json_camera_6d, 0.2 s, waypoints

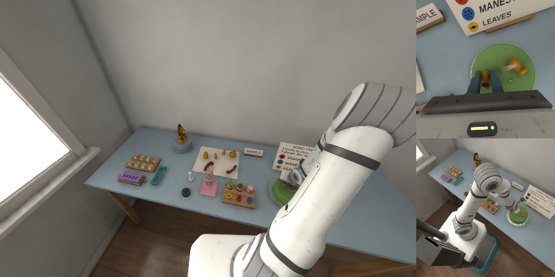R 421 236 753, 16 40 90, 88 36 -31, 20. Base. Camera 778, 0 -75 -66
{"arm": {"position": [0.421, 0.236, 0.753], "rotation": [0.447, -0.845, 0.293, 0.881, 0.358, -0.310], "gripper": 0.020}, "base": [0.000, 0.000, 0.000]}

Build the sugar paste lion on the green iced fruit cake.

{"arm": {"position": [0.422, 0.241, 0.757], "rotation": [0.447, -0.846, 0.292, 0.880, 0.359, -0.310], "gripper": 0.020}, "base": [0.000, 0.000, 0.000]}
